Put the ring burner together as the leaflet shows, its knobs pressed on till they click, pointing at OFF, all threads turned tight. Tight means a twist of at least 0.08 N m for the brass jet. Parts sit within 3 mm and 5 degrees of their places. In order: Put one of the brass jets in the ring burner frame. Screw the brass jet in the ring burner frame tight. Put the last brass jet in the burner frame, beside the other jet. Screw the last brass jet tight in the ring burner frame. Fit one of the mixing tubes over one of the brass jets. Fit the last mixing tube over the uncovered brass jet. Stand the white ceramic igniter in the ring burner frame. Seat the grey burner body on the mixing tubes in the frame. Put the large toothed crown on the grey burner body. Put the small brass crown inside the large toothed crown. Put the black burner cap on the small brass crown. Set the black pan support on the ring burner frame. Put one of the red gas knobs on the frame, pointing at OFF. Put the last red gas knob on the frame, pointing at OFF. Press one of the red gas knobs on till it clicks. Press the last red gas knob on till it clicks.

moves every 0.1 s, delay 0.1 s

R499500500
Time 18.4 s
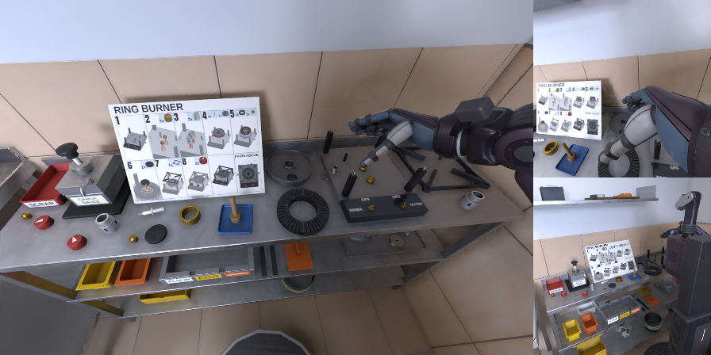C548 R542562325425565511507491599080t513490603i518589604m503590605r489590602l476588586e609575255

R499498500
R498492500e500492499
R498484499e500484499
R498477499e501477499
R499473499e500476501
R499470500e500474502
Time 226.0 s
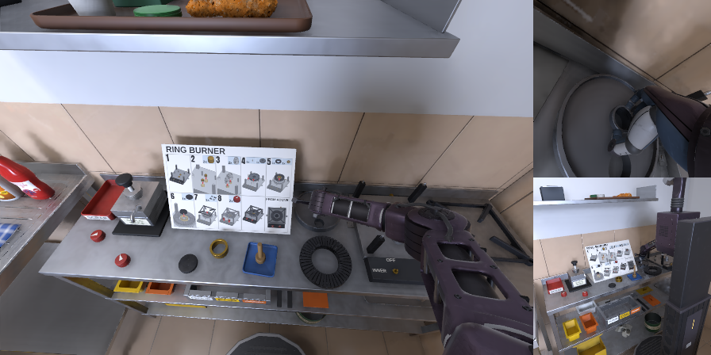C548 R547667357500600500548500587022t514517591i513567591m506537553r492534549l482533544e574588291

R499487498
Rt503530483r499501499l500501499
hold
R499490500
hold
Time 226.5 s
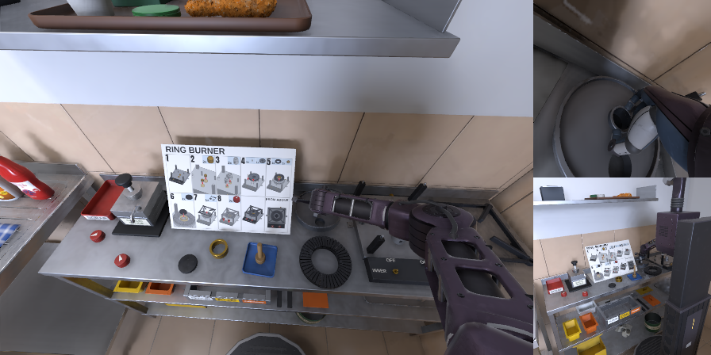C548 R547665357500600500548500587022t514518592i513566591m506538553r491535547l482535543e575586292

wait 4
R498495498
hold
hold
R499495498501500500500
hold
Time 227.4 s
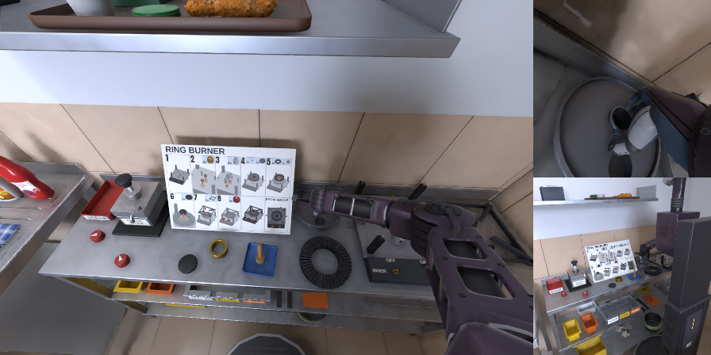C548 R546663357500600500548500588022t514518592i513566591m506538553r491536547l482535543e575586292

hold
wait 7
Rt503529482i507468483
hold
hold
R499498499
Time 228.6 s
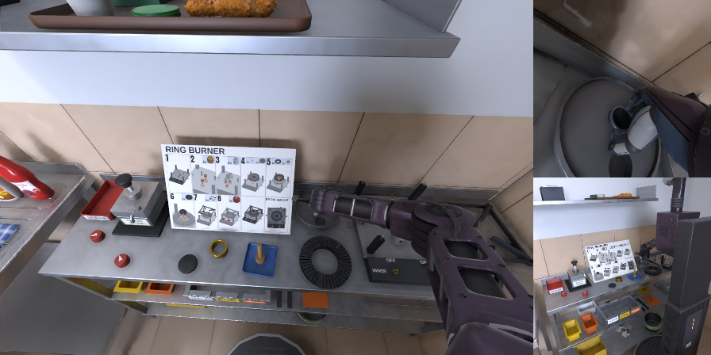C548 R546663356500600500548500588021t514518592i513567591m506538553r491536547l482535543e575586291

R499501499
R499503499
R498503499
hold
hold
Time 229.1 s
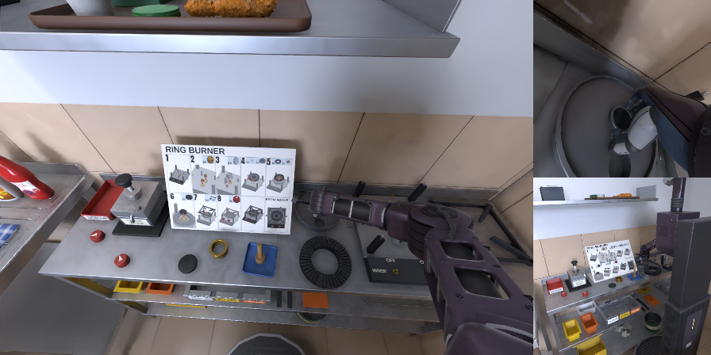C548 R547666357500600500548500588021t514518592i513567591m506538553r491536547l482535543e574587291

R499497498
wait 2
R499501498t501517493i503481494
Rt499500500i500499500
Rt500498500i500502500
Rt500496500i500504502
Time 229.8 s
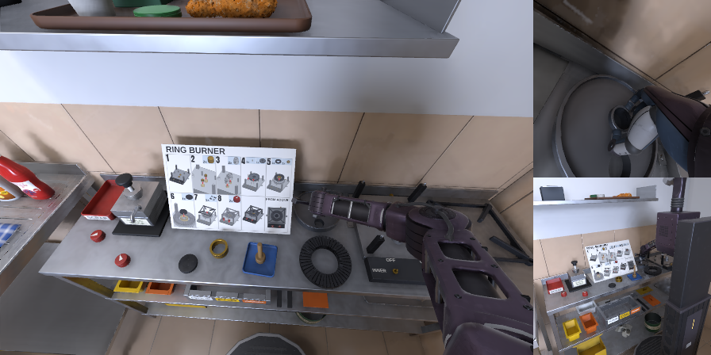C548 R547666357500600501548499587022t514517592i513567591m506538553r491536547l482535543e574588292

Rt499490500i500507506m500499502r500500501l500500501
Ri500507506m500499506r500499504l501498502
Rt499494500i500505504m500498506r500499503l500498504
R500502500499500500500t500499500i500505503m500499506r500499505l500499503
R500501500m500500504r500499504l500500502
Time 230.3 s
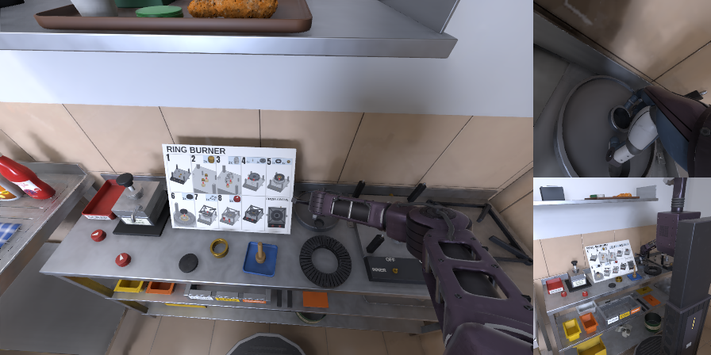C548 R547666358500600502548499588034t513507592i513572596m506536558r491535551l482533546e574588293

R500499500i499505502m500501503r500499504l501500501
R499498500i499506501r500500502l501500501
Rr500500502l500500501
R498500500r500500501l500500501
R498502500i500500499l500500501
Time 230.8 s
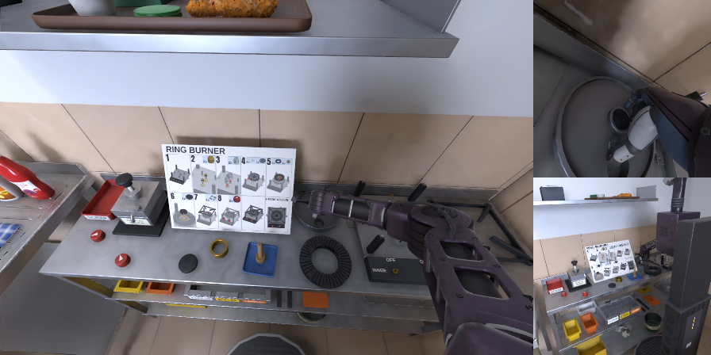C548 R546665357500600501548499588036t513508592i512577598m506537562r491534555l482533548e574587292

R499504500l500500501
R499506499i501499500l500500501
R499506499i501498500l500500501
Rl501500501
Rt500505498i501492495
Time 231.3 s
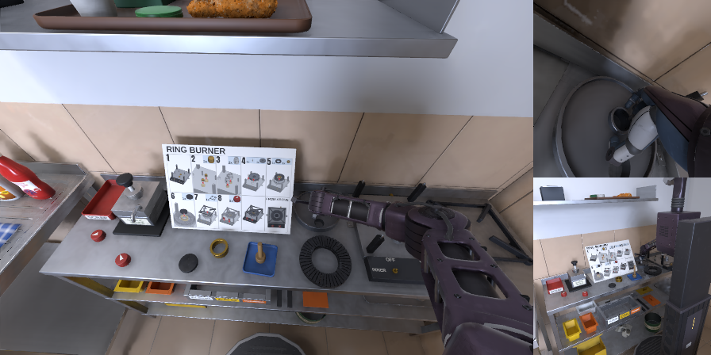C548 R547666358500600502548498587036t513508592i512577596m506537562r491534556l482533549e574588293

hold
Ri501492497
Rt501505500i501494500
Ri501495500
Ri501495500
